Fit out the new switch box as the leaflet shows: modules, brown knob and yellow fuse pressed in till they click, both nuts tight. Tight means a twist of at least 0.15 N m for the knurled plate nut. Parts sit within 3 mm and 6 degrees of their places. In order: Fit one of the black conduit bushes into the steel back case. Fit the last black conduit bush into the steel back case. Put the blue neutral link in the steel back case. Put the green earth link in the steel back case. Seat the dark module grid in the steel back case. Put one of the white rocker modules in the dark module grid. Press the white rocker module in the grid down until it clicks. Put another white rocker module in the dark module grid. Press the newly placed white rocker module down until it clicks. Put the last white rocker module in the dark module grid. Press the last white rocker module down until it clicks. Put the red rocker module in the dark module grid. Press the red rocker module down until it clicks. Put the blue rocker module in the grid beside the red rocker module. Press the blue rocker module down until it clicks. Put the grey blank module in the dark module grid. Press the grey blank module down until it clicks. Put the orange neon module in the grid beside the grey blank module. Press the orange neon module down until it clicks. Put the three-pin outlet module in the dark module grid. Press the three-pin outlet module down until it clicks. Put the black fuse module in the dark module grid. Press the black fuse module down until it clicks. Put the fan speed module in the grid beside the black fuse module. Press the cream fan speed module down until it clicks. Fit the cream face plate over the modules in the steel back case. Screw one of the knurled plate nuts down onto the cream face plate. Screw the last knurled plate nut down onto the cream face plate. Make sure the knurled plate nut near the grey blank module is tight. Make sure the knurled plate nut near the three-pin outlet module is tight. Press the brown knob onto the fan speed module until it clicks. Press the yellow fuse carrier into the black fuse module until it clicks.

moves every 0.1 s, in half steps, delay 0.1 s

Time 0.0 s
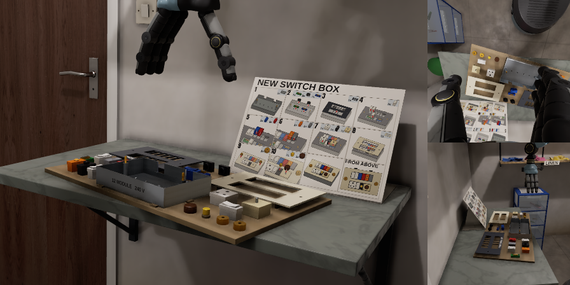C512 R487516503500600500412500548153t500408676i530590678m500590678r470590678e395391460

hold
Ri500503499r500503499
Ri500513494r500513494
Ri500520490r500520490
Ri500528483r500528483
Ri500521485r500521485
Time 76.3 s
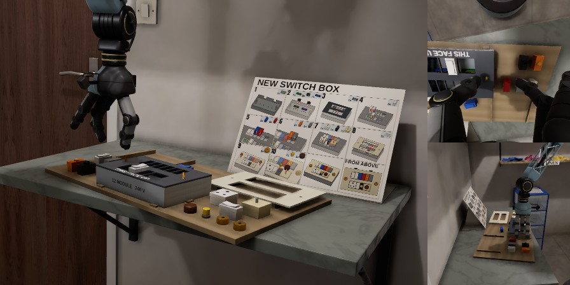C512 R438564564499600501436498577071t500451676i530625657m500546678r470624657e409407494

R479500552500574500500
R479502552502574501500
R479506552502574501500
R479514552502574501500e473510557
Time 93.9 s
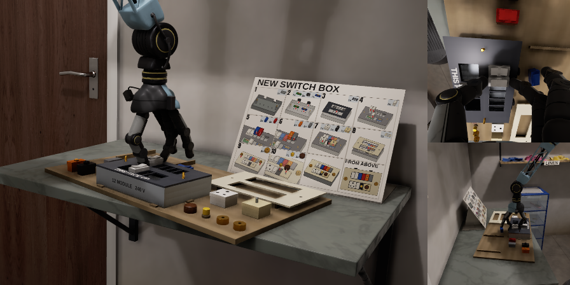C512 R465573554501600502566498575044t500465675i530595676m500532677r470595676e410414504

R500476500t500497500i500505497m500503500r500505497
R503472503t500499500i500516492m500502500r500516491
R516478517498500499500t500500501i500517491r500517490
R528492531498500501500i500519488r500516490
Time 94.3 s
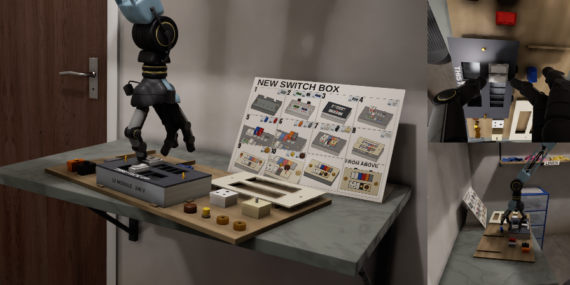C512 R465568555501600502566498575051t500462675i530601673m500535677r470601673e408411503

R532502539497500503500i500514489r500513491
R529506536i500511491r500510492
R517514522i500507494r500508494
R506522508r500505496
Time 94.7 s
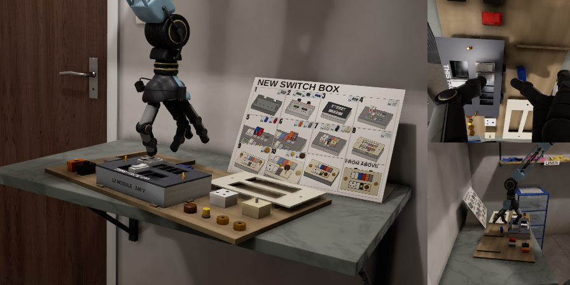C512 R471568561499600500566500575051t500462676i530621660m500536677r470620661e411416507

R501524498
R501522498t500499500
R502524499501498498500m500501501r500501499
Rt500498501
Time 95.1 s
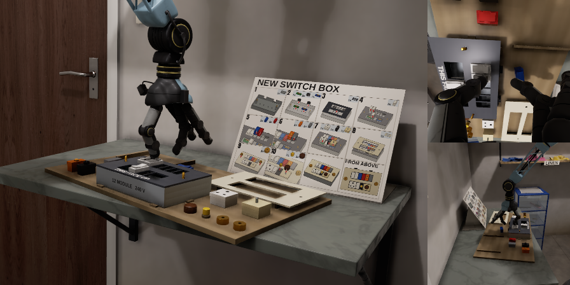C512 R472570562499600499566501575050t500463675i530624657m500536677r470623658e413418509

R501520498
R501520498t500498502
Rt500496502m500502500
R501512498t500491502m500505500
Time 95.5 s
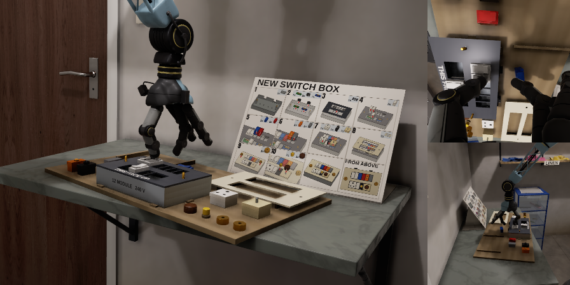C512 R472570563498600498566502575052t500462675i530624657m500537678r470623659e413419509

R496502501t500486502m500509500
R479486506t500484502
R460470517t500485501
R434464535506500495500t500496500
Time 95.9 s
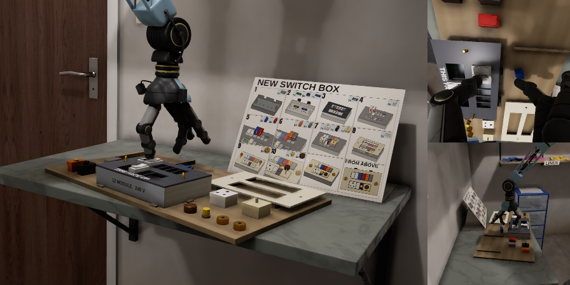C512 R470568564499600499566501575072t500450677i530624657m500545678r470623659e411418509

R414478546t500503499e450466513
R408506550503500497500t500505499e459482526
R416528546
R433546537
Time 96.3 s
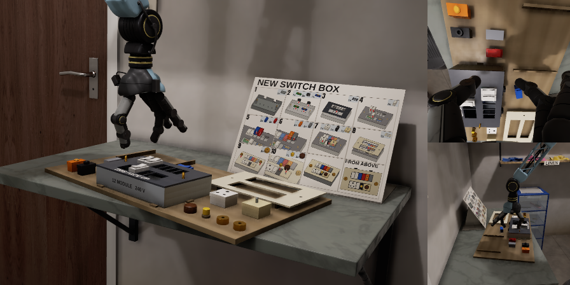C512 R450567574502600502566497575072t500450676i530624657m500546678r470623659e400411514

R451550525501502498500
R471542514
R483528508502500501500
R496516501
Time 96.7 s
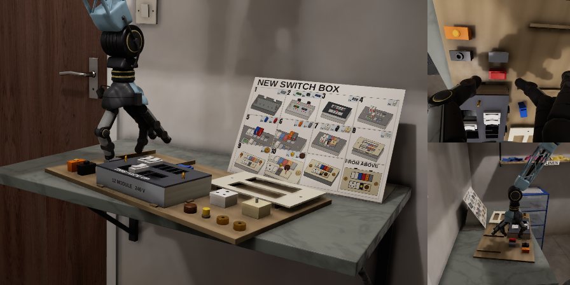C512 R443575578503600502566497575072t500451676i530624657m500546678r470623659e399414520

R500508500
hold
R500500500
hold
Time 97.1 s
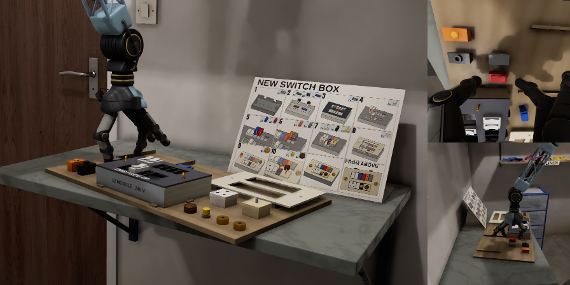C512 R443577578502600503566497575072t500451676i530624657m500546678r470623659e400415520

hold
hold
R500506500t500502500m500498500
R502512501t500505500m500495500
R502518501t500508500m500491500
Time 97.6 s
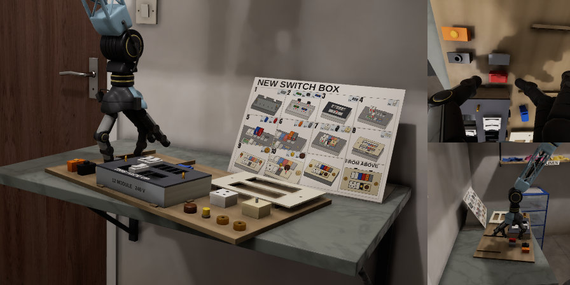C512 R443578578502600503566497575070t500452676i530624657m500545678r470623659e400416520

R500522500t500511500m500489500
R498520499t500512500m500488500
R500514500t500512500m500489500
R500506500t500510500m500494500
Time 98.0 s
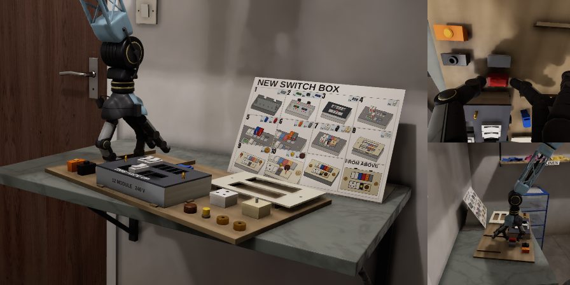C512 R443582578502600503566497575043t500464676i530624657m500531678r470623659e401418522

Rt500501500m500498500
Rt500503499i500498502m500492498r500500499
Rt500507498i500493506m500484495r500497503
Rt500511497m500480494r500493506
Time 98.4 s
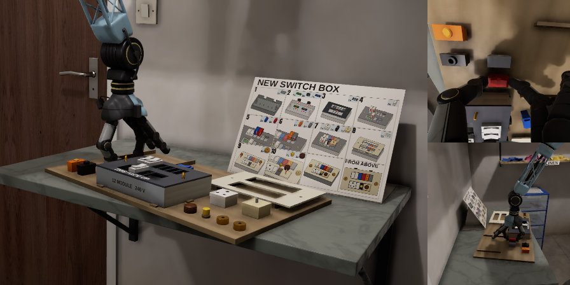C512 R443582578502600503566497575041t500466676i530623658m500530679r470621660e401418522

Ri500492506r500492506
R500500500t500512497i500492506m500481494r500492506
R500492500i500492506r500493505
R501482498i500492505r500493505
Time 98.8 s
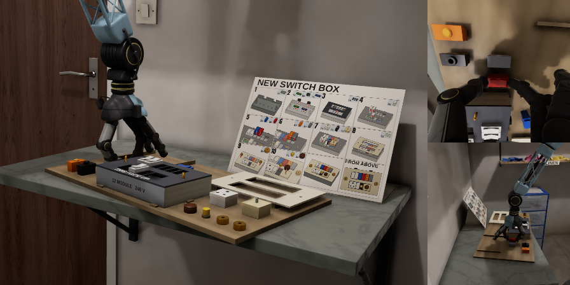C512 R443582578502600503566497575040t500466676i530614666m500529678r470612667e401419523

R506462493i500492505r500494504
R515444486i500492505
R527428472i500492505r500499500
R539424459i500492504r500499500
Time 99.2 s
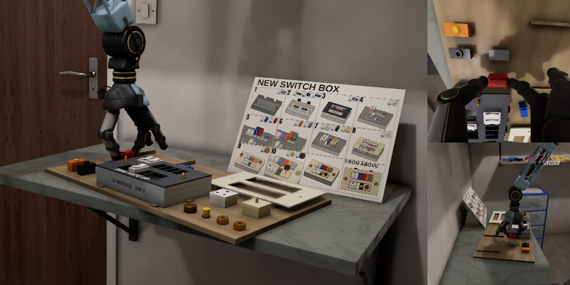C512 R445573576503600503566496575040t500466676i530604672m500529678r470606672e400414519

R551436448i500495502r500498501
R562456439i500497501r500495503
R571480429i500497501r500495503
R576498426
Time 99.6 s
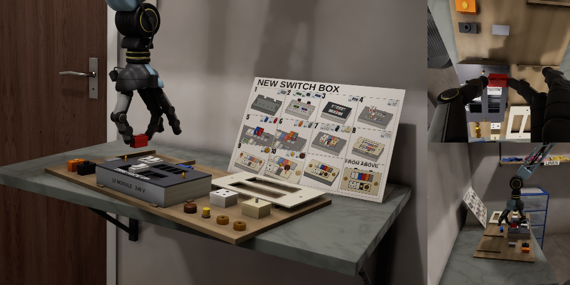C512 R456561564502600503566496575040t500466676i530597675m500529678r470603673e400407507

R571512427
R563520435
R548522449
R533522466
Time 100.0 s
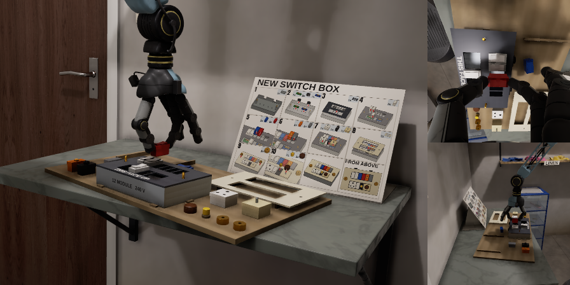C512 R470564550502600503566497575040t500466676i530595676m500529678r470600674e408409499

R518518482
R506516493
R502510499
R500506500
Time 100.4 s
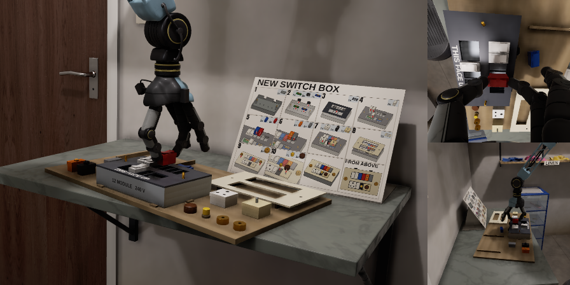C512 R474568547502600503566497575040t500466676i530595676m500529678r470600674e412412498

hold
hold
R500500500
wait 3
R500500500
R500504500499498502500
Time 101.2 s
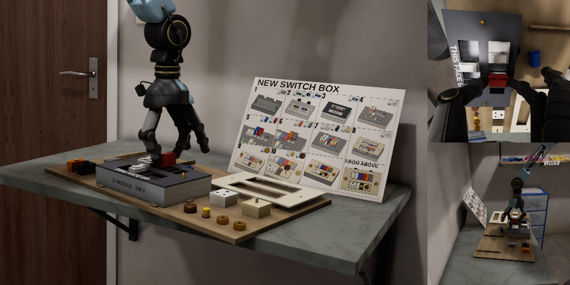C512 R474568547502600503566497575040t500466676i530595676m500529678r470600674e412412498

R500508500
R501510498
R500508500
R498508499
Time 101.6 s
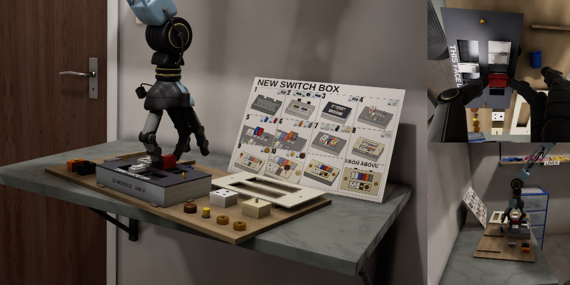C512 R474570547501600502566497575040t500466676i530595676m500529678r470600674e413413498

R500510500
R500510500
R500510500
R500508500
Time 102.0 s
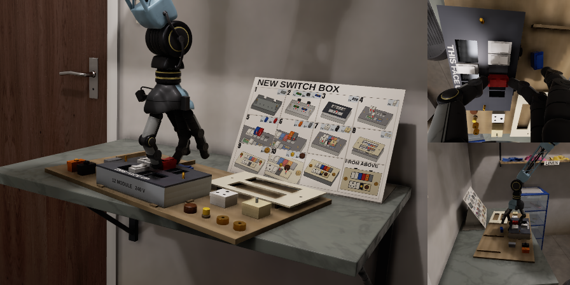C512 R474572547501600502566497575040t500466676i530595676m500529678r470600674e414414499

R500506500
hold
hold
R500500500
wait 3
Rt500507498m500489497
R500502500500498500500t500501500m500498500
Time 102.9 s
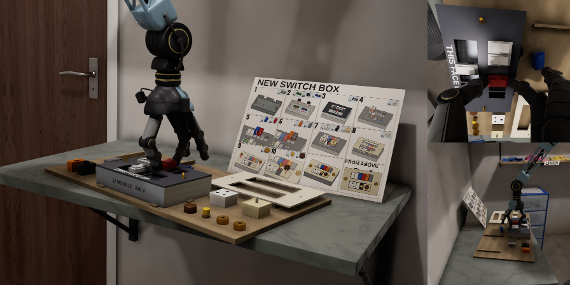C512 R474573547501600502566498575040t500466676i530595676m500529678r470600674e415415499

Rt500499500m500501500
hold
R500502500500502500500t500499500
R500500500t500498500m500500499
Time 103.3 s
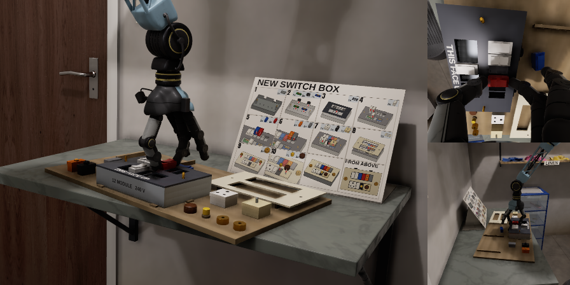C512 R474573547501600502565498576043t500465676i530595676m500531678r470600674e415415499

R500494500t500495500m500504500
R498486499t500494500i500513493m500507500r500511493
R498474499i500517491m500505500r500517488
R501470502t500499500i500517490r500518487
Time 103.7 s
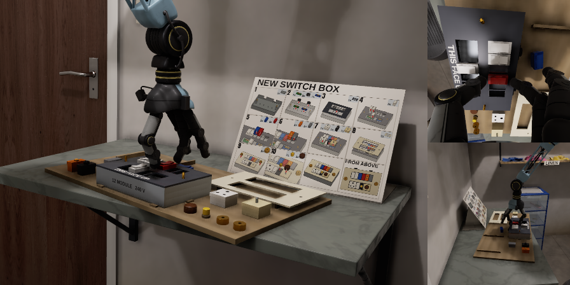C512 R474571547501600502566498575052t500461676i530601673m500536678r470605671e414414499

R516478517498500501500t500501500i500515489r500514490
R528492531i500513490r500509493
R532502539498500501500r500505496
R530506534498500501500i500506496
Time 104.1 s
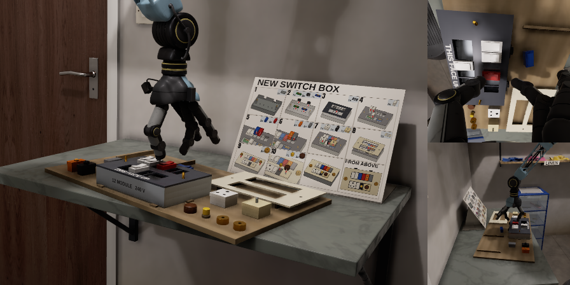C512 R478567551500600501566499575053t500461676i530621660m500537678r470623659e413414500

R519512520
R506524508i500501499r500501499
R500524500
R500522500
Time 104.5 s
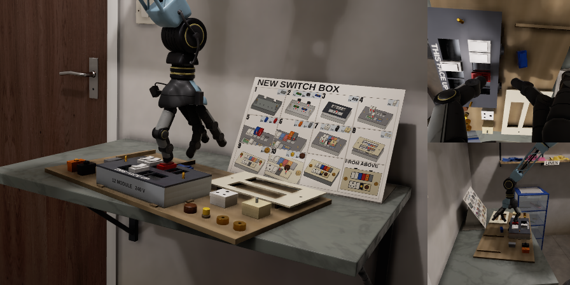C512 R481570554500600500566501575053t500461675i530624657m500537678r470624657e417419504

R500522500
Rt500500501
hold
hold
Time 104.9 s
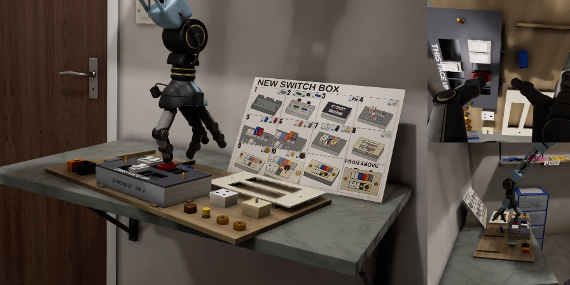C512 R481570554499600498566502575053t500461675i530624657m500537678r470625657e417420505

R499512502503502497500t500495502m500504500
R499502502503506497500t500490502m500508500
R500482508506518495500t500487502m500509500
R498462514506532495500t500487501m500506500
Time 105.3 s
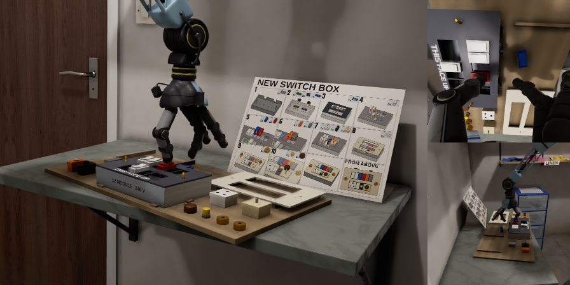C512 R481570555499600498568502573062t500457676i530624657m500542678r470625657e417420505

R502450523503550497500t500495500
R504456528501562498500t500500499
R503474532501566498500t500503499
R504488530501568498500
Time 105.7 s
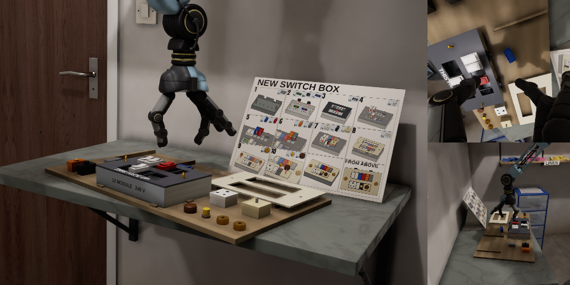C512 R482561560501600500591499542073t500450676i530624657m500546678r470625657e411416508

R504498530501568498500
R503508532501568498500
R503526532501566498500
R504546530501564498500
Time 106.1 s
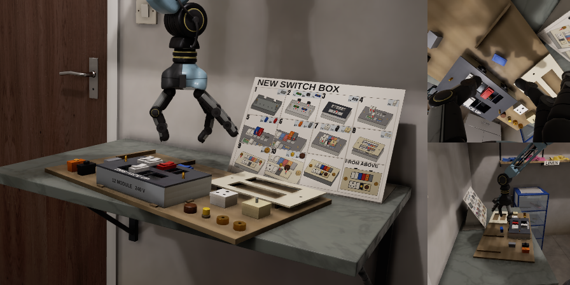C512 R482561566502600500600498493071t500451676i530624657m500546678r470625657e406418517

R505562526499558498500
R504564522499548498500
R500550513501530498500
R500532506501514498500
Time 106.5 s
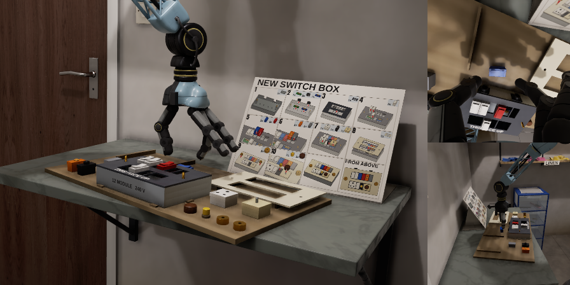C512 R483574572502600498589497455071t500451676i530624657m500546678r470625657e405427528

R500516500501506498500
R499508502
hold
R500500500
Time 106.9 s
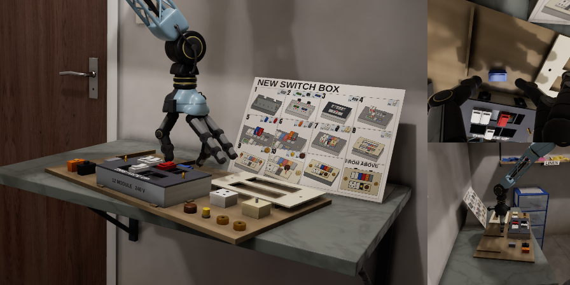C512 R483577572503600498587497451071t500451676i530624657m500546678r470625657e406430531

hold
hold
R500504500500496500500t500504500m500497500
R500510500500494500500t500507500m500493500
R500518500500492500500t500510500m500490500
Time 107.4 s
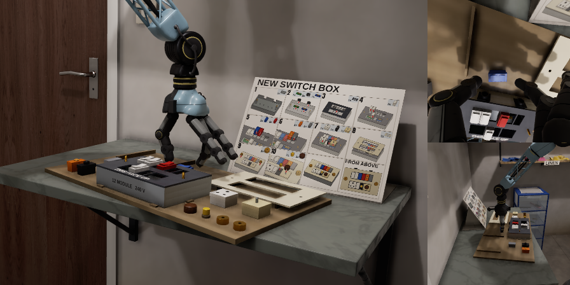C512 R483578572503600498588497453066t500454676i530624657m500543678r470625657e406431531

R500522500500494500500t500511500m500489500
R500522500500496500500t500512500m500488500
R500516500t500504500m500498500
R500508500t500504499i500498502m500494499r500498502
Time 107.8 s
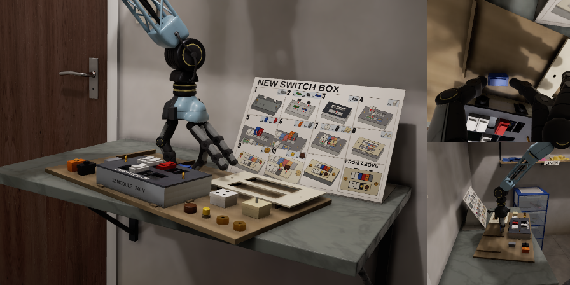C512 R483582572503600498590497456044t500465676i530624657m500532678r470625657e408433532

Rt500508498i500494505m500488497r500493506
Rt500512497i500493506m500481495
Ri500492506m500483495r500492506
Rt500512497i500492506m500483495r500492506
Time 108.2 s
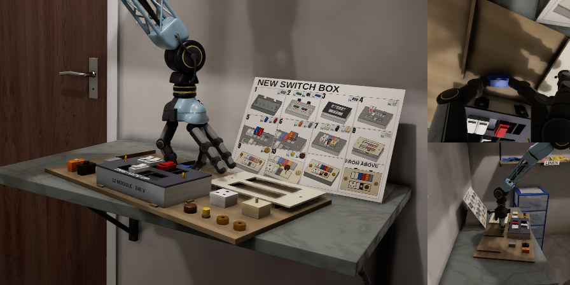C512 R483582572503600498590497456040t500467676i530619662m500530678r470619662e408433532

Ri500492506r500492506
R500498500i500492505r500492505
R500490500i500492505r500492505
R499478498500496500500i500492505r500492505
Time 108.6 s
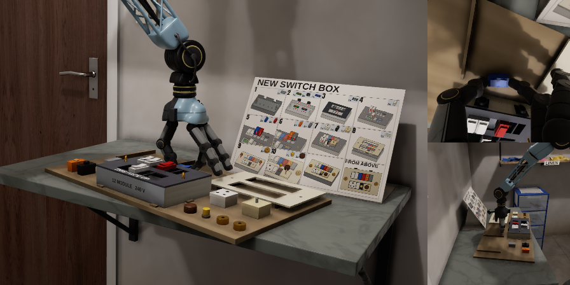C512 R483582572503600499590497456040t500467676i530609669m500530678r470609669e408433532

R496456491500486500500i500492505r500492505
R490438483500474500500i500492504r500492504
R483428474500456500500
R475434466500440500500i500496502e490436435
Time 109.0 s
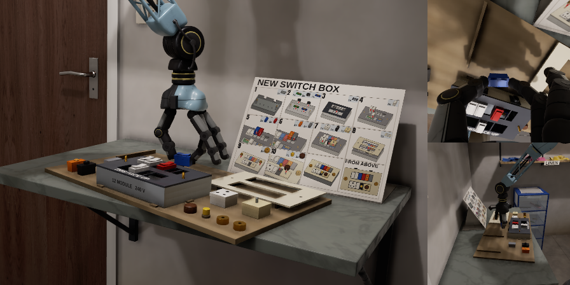C512 R482572570504600499595496469040t500467676i530599674m500530678r470599675e406427528

R476452460500432500500i500496502r500496501e499446433
R477474458499430502500e505460439
R474490461498430501500e510470445
R472498461498430501500e511476447
